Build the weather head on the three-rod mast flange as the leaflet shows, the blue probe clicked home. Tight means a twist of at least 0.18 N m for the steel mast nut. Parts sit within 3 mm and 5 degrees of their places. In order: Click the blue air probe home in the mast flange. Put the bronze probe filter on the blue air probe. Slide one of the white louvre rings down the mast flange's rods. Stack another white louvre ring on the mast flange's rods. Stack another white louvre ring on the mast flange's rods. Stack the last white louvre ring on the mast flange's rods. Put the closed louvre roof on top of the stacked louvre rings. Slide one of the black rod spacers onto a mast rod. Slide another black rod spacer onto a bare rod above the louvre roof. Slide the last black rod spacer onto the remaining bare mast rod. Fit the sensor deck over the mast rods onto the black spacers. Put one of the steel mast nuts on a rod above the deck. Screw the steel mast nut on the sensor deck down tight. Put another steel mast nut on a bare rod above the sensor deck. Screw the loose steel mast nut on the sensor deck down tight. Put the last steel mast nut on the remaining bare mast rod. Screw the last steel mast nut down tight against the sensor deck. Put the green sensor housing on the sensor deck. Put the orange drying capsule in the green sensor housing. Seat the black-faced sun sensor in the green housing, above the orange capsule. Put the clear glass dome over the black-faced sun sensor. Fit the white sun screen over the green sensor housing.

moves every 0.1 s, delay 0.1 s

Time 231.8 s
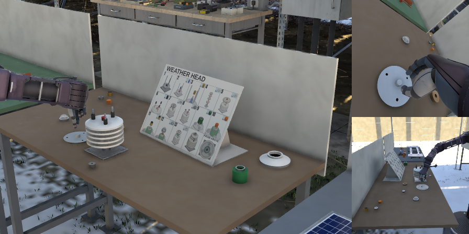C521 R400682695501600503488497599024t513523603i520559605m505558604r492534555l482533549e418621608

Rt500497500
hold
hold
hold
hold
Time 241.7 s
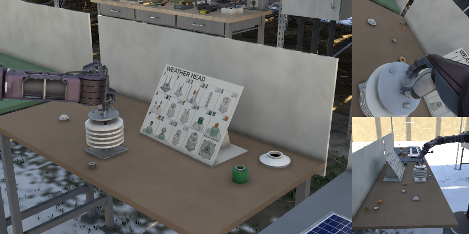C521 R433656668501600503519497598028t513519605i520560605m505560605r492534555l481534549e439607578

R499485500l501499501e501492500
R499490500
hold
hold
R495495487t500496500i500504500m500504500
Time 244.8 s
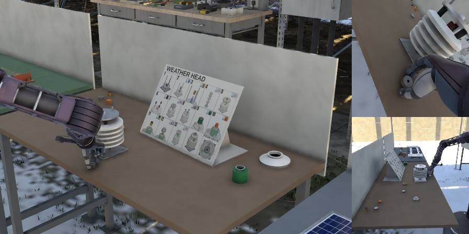C521 R425695634501600503524497597035t513516605i520563605m505563605r492534555l482533550e438619554

Rt500505500i500495500m500496500
Rt500505500i500495500m500496500
Rt500505500m500496500
Rt500499500i499500500m500496501
Ri500501500m500496501
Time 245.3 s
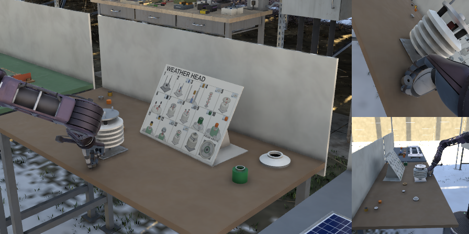C521 R425694634501600503524497597021t512523605i520556606m505557605r492534555l482533550e438619554

Rt500506498i500497499m500499499
Rt501512497i500494499m500499498r500500498l500500498
Rt501511497i500495499
Rt501509498m500497499r500500497l501500498
R499496501i499495499m500496499l501500498
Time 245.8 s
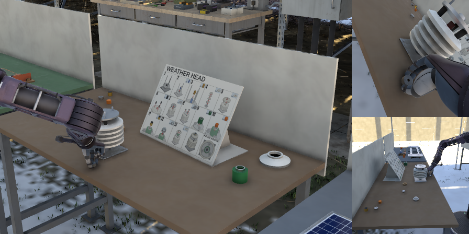C521 R425694634501600503524497597019t513524604i521556606m505556605r492534554l482533548e438619554

R499490500i499494499r500500498
R499486500t501509498r500500498l500500498
R499486500r500500498l500500498
R499489500t501510498r500500498
Ri499494498r500500498l500501498
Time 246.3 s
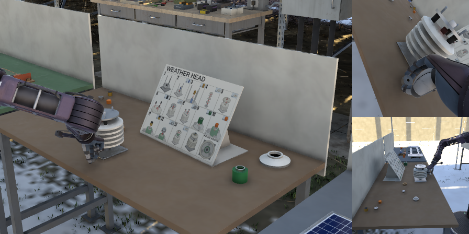C521 R425689634501600503524497597019t512524604i521556606m505556605r492533551l482533546e439617553

Rr500501498
hold
R499499501t502511497m500496498l500501499
R499491501r500501499l500501499
R499476500
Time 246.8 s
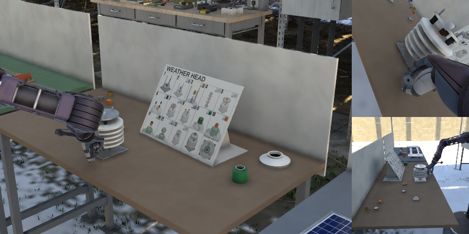C521 R425688634501600503524497597019t512524605i521555605m505556605r492534549l482534544e439616553

R499463500i498493498l500501499
R499453502t501512497m500496499r500501499
R499451508
R498452517500499501500i499493498e504481509
R497459528
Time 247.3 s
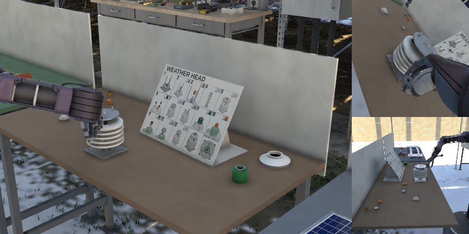C521 R425667636501600503524497597019t513524605i520556605m505556605r492536547l482535543e441609550

R497466537500499502500r499501500
R496472544501498503500
R496475545501498502500
R496475546501498502500
R496476546501498502500
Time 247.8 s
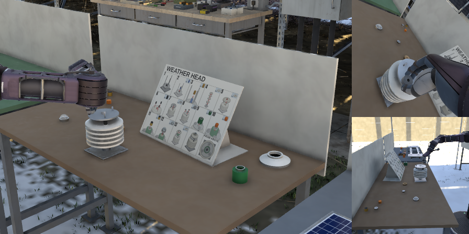C521 R424652655497600503522497598019t513524605i520556605m505556605r491536547l482535543e441604567

R497488536
R498509519500499501500e495503518
R499518505e498505505
R499511500501500500500
hold
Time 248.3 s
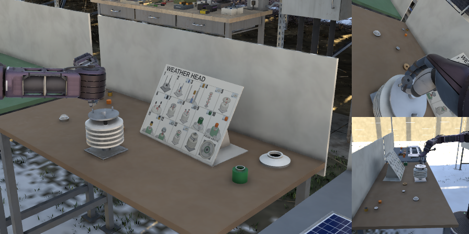C521 R423651670494600503519498598019t513524605i520556605m505556605r491536547l482535543e439604580

hold
hold
R498502499
R498504499499500500500
R498506499
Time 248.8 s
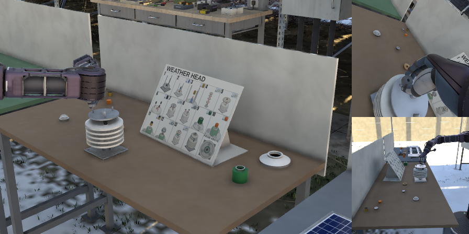C521 R423651670495600504520497598019t513524605i520556605m505556605r491536547l482535543e438604580

R498506500
R498504500
hold
hold
hold
R499503500
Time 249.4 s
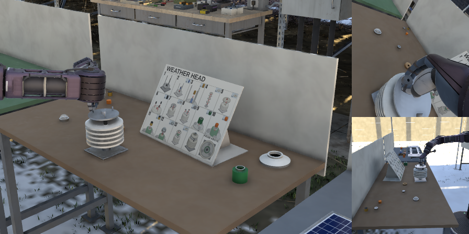C521 R422654670494600503520498598019t513524605i520556605m505556605r491536547l482535543e438605581

R499506500
R499505499
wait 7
Rt500506498i500496499m500497499
Rt499500500i500499500m500499500
Rt500498500i500502500m500502500
Rt500496500i500504500m500504500
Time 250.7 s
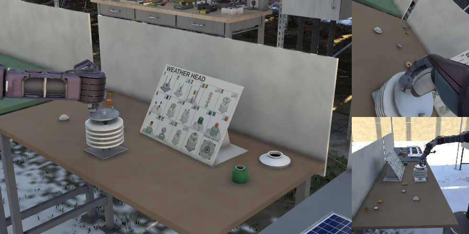C521 R423656670494600503520498598020t512524605i520557606m505556605r491536547l482535543e438606580

Rt500493500i499506500m500506500r500500501l500500501
Rm500506500r500498505l501498504
Rt500497500i500502500m500502500r500499503l500499503
Ri500499500r500498505l501498505
Rr500499504l500500503
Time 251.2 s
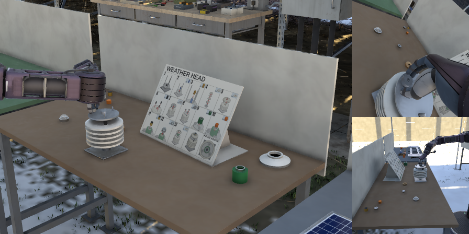C521 R423656670494600503520498598033t512517605i520562606m505563605r491535551l482534546e438606580

Rm500499500
Rl500500501
Rr500500501l500500501
Rl501499501
R493500502499500498500r500500501
R482500505497501495500
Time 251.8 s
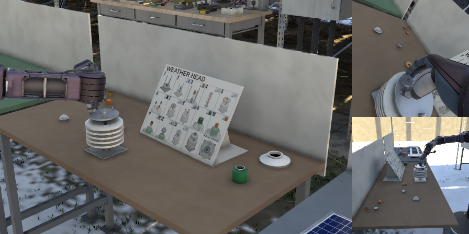C521 R423656670494600503520498598031t512518605i520561606m505561605r491534555l482533549e438606580

R478500501497501494500
R483500490
R503500482
R531499482
R540500497
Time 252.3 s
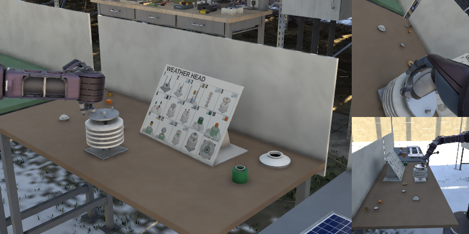C521 R418656667500600501519499598034t512518605i520561606m508567606r491534555l482533550e438607581

R531501517m497488498
R503500526i498492499e492498527
R471499524i500498500m500499500e491499526
R460499505
R467498481t508504500
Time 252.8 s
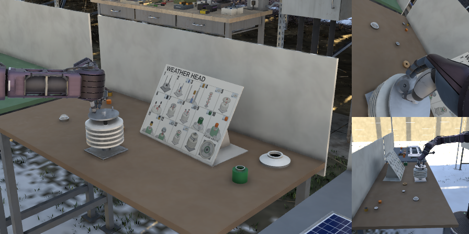C521 R422656674501600499520500598038t504510604i520561606m505561605r491534555l482533550e436606586

R495498471t507507500
R529499476t502502500
R540501495
R531502517t499500500m497488498
R503501526i497493499m499495499e492498526
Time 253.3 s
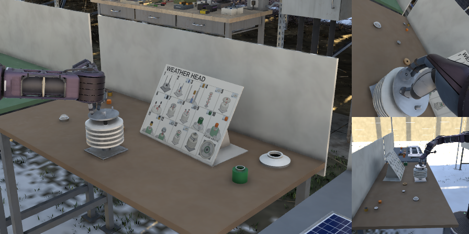C521 R425656667501600500520500598036t513518605i522567606m506565606r491534555l482533550e439606579

R470499523m500499500
R459499505
R467498481t508504500m500501500
R496499471t507506500
R530499475t502502500
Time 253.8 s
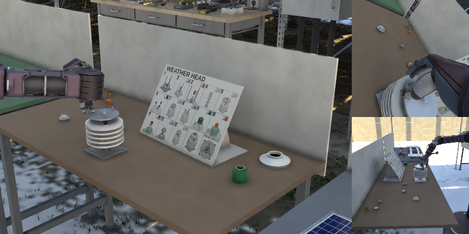C521 R416656669501600500520500598031t512517605i519560605m506561605r491534555l482533550e437606585

R539500495i501501500
R530502517t499500500m497488498
R503501526i498492499e492498526
R471499523i499498500m500499500
R460498505
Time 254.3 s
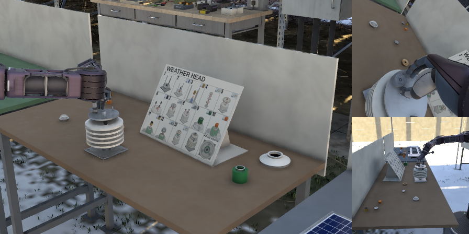C521 R426657673500600500520500598031t511517605i520561605m505560605r491534555l482533550e437605584

R467498481
R496499471t506507500
R529500476t502502500
R539500495
R530502517m497489498
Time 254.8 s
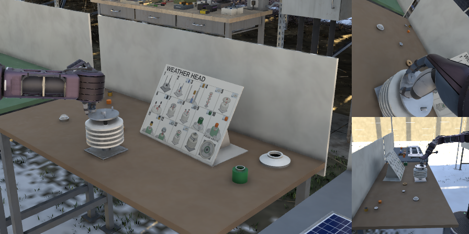C521 R422656667501600501519499598038t513518605i522567606m507569607r491534555l482533550e439606580

R503501526t499500500i498492499m499495499e492499526
R471499523i500498500m500499500e491499526
R460498504
R467498481t508505500
R496499472t507506500
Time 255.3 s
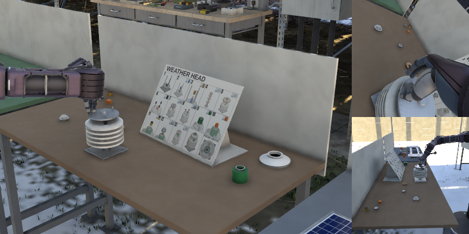C521 R420656673500600500520500598036t507512605i520561606m505561605r491534555l482533550e436605587

R530500476t502502500
R540500495
R531502517t499500500m497489498
R502500526i497492499
R470499523i499498499e491499526
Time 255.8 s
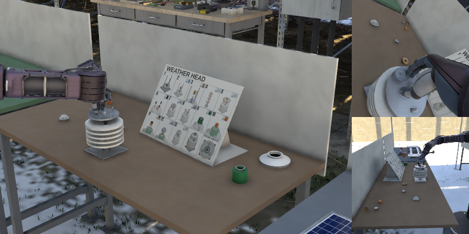C521 R428657671500600500520500598031t513518605i520562606m506561605r491534555l482533550e438605581

R460499505
R467498481t508504500m500501500
R496499471t507506500i501501500
R529500476t502502500
R540500495
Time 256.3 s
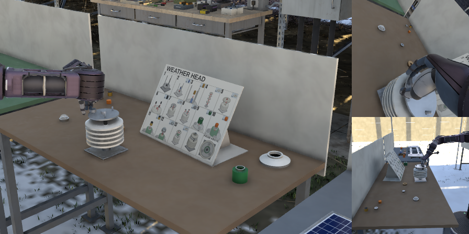C521 R417656668501600500520499598032t513517604i520560605m506563605r491534555l482533550e438605582

R530502517t499500500i499499500m497488498
R502501526i497492500
R470499523i499498500m500499500e491499526
R460498504
R467498481t508505500
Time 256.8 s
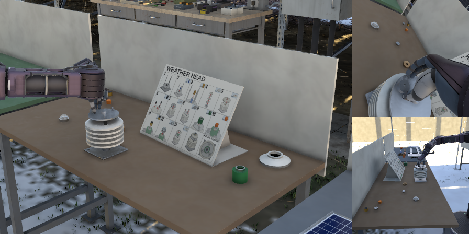C521 R422657674500600499520500598038t504510604i520560605m505560605r491534555l482533550e436605586

R496499472t506506500
R530500476t501502500
R540501495
R531502517m497489498
R502500526i498492499
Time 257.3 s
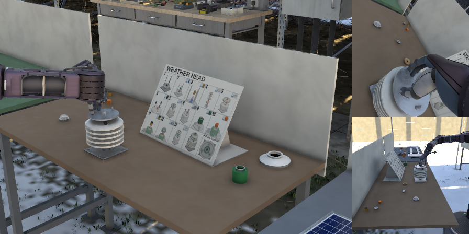C521 R427657668501600500520500598033t513518605i521564606m506563605r491534555l482533550e439605579

R470499523i500498500m500499500e490501528
R467499508e495500513
R487498492t508504500i500501500e503498492
R505499486t509509500
R508500490t503503500
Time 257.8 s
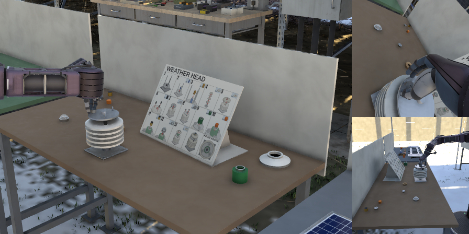C521 R421656672501600500520500598032t512516605i520561605m506561605r491534555l482533550e436605586

Rt500501500
Rt499499500
hold
hold
R488499502
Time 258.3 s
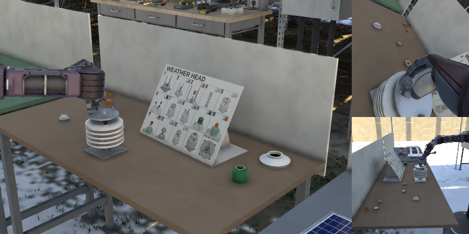C521 R422657670501600500520500598031t513518605i520561605m506561605r491534555l482533550e437605583

R479499502500499501500
R481500494
R491500484
R517499482
R538499488
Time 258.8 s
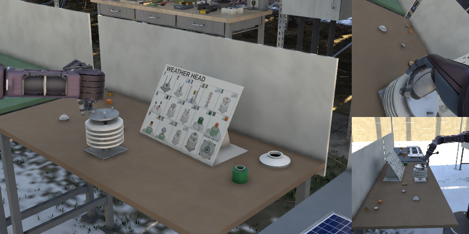C521 R417657667500600500519500598032t513517605i520561605m506563606r491534555l482533550e438605582

R538501507
R519501523i498493500m498490498e494496521
R486499527m499497500
R462499516i500499500m500499500
R462499492m500501500
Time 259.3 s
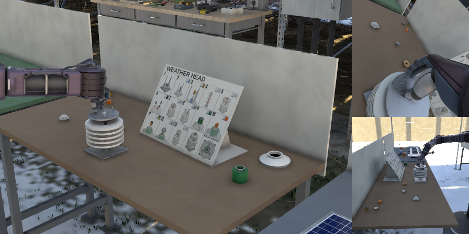C521 R424657674500600499520501598035t506513604i520561606m505560605r491534555l482533550e437604585

R478498474t510508500
R513500472t503504500
R538500483t500501500
R538501506m498494499
R521501524m498489498
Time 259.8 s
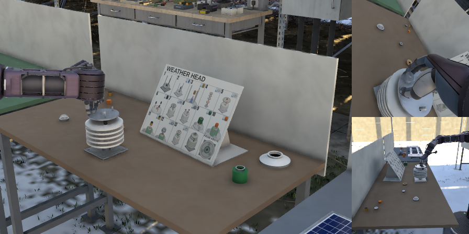C521 R424656667500600500519500598037t513518604i522568606m506566606r491534555l482533550e439605579

R486500527i498495500m500497500e491498528
R463498517i500499500e492499522
R469492504m500501500
R486487496t512508501m500501500
R506490490
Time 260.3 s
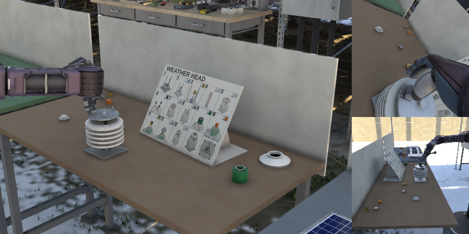C521 R418655674500600500519500598034t511515605i520561605m505561605r491534555l482533550e436604588

R514494487500498500500t501502500
R510497491500487500500
R502499497500474500500
R498499500500468500500
R499499500500467500500
